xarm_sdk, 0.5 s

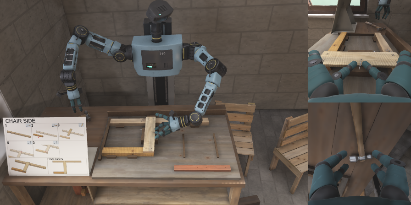R 385 -483 106, 1 0 -100, -93 -37 -1, 55, tips 18 -36 131, 19 36 131, -19 36 131, -19 -36 131. L 563 6 93, 3 -96 -28, -100 -4 0, 112, tips 19 91 116, 19 -91 117, -19 -14 131, -19 14 131. Base. Camera 1602 116 1083, -79 -8 -61, -6 100 -6
right.set_servo_cartesian([384.7, -483.3, 105.6, -179.6, -0.2, -68.0])
right.set_gripper_position(421)
right.move_thumb(18.5, -35.5, 130.9)
right.move_index(18.6, 36.1, 131.1)
right.move_middle(-18.6, 36.1, 130.8)
right.move_ring(-18.6, -36.1, 130.9)
left.set_servo_cartesian([563.0, 6.1, 93.1, -179.9, -73.8, -88.1])
left.set_gripper_position(850)
left.move_thumb(19.0, 90.6, 116.4)
left.move_index(18.6, -90.6, 116.6)
left.move_middle(-18.6, -13.7, 130.9)
left.move_ring(-18.6, 14.0, 131.2)
base.move(0.0, 0.0, 0.0)

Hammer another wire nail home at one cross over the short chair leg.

right.set_servo_cartesian([384.8, -483.4, 105.5, -179.6, -0.2, -68.0])
right.set_gripper_position(422)
right.move_thumb(18.6, -35.5, 131.0)
right.move_index(18.6, 36.6, 130.7)
right.move_middle(-18.6, 36.2, 130.8)
right.move_ring(-18.6, -36.3, 130.8)
left.set_servo_cartesian([560.2, -17.1, 93.7, -180.2, -72.2, -90.9])
left.move_thumb(18.9, 90.6, 116.4)
left.move_index(18.6, -90.0, 116.3)
left.move_middle(-18.6, -13.9, 130.9)
left.move_ring(-18.6, 14.1, 131.2)
